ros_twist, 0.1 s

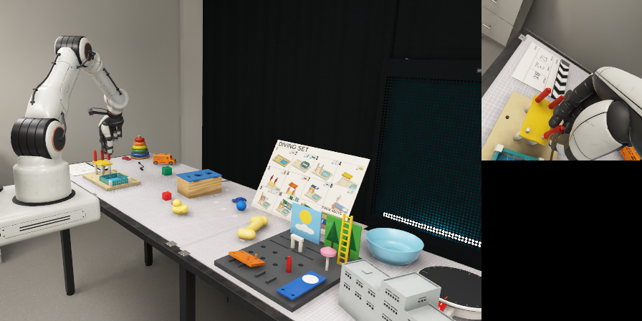R 522 556 148, 3 -3 -100, 17 98 -3, 3, tips 21 52 176, 34 79 178, 9 75 178, -14 59 85, -31 57 77. Base. Camera -280 -1204 587, 67 70 -25, 73 -68 3

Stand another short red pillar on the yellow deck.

twist: {linear: {x: -0.004, y: -0.001, z: -0.010}, angular: {x: 0.00, y: 0.00, z: 0.00}}
gripper: {position: 0.000}
thumb: {thumb_x: 0.000, thumb_y: 0.000, thumb_z: 0.000}
index: {index_x: 0.000, index_y: 0.000, index_z: 0.000}
middle: {middle_x: 0.000, middle_y: 0.000, middle_z: 0.000}
ring: {ring_x: 0.000, ring_y: 0.000, ring_z: 0.000}
little: {little_x: 0.000, little_y: 0.000, little_z: 0.000}
cmd_vel: {linear: {x: 0.000, y: 0.000}, angular: {z: 0.00}}
